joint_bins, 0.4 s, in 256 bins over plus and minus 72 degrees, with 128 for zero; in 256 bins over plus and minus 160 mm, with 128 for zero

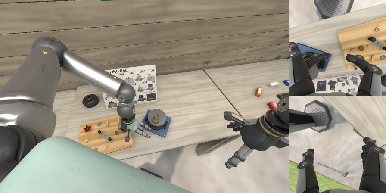R joints -40 128 53 144 -69 21 -169, 349 -235 1182, -1 1 -100, 97 -26 -1, 126, tips 0 -75 145, 23 74 147, 0 74 147, -23 74 147. L joints 93 41 -122 132 -64 -17 100, 336 183 974, -2 -2 -100, -25 97 -2, 40, tips 0 30 129, 23 -101 131, 0 -28 131, -23 -103 129. Torso joints 889. Base. Head 20 51. Camera 126 26 1610, 59 22 -78, 34 -94 0

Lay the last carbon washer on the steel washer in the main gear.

128 128 128 128 128 128 128 255 128 128 128 128 128 128 128 128 128 128 128 128 113 167 125 142 128 105 89 83 128 128 128 128 128 128 128 128 128 128 128 128 128 128 128 128 128 128
